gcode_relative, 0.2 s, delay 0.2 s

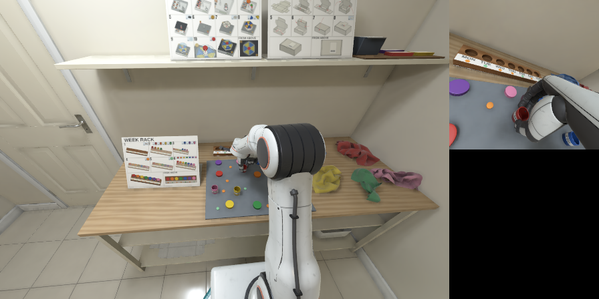R 689 -34 46, 1 0 -100, 82 -57 1, 28, tips 22 42 176, 33 92 178, 9 92 178, -14 57 87, -30 57 78. Base. Camera 27 149 736, 77 -7 -63, -9 -100 0

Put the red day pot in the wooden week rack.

G91 G1 X8.1 Y6.3 Z17.0 A0.0 B-0.1 C1.5 S13.7
M100 (ring) 0.1 0.5 -2.4
M100 (little) -0.5 0.8 -2.0
